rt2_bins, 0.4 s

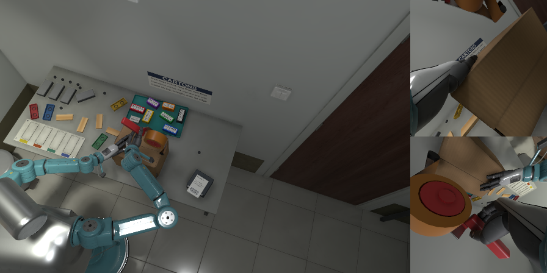R 556 -313 404, 99 -15 -3, 6 59 -80, 16, tips 14 31 124, 22 63 125, 4 61 126. L 526 -181 135, 37 -27 -89, -73 50 -46, 29, tips 56 -104 74, 26 -144 97, 4 -153 102. Base. Camera -32 -604 1758, 41 -2 -91, 13 -99 8

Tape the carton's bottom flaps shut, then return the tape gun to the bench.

0 128 127 109 169 121 126 254 128 128 128 128 128 128 128 128 128 128 128 128 128 128 128 184 129 128 128 128 127 127 128 128 128 128 128 128
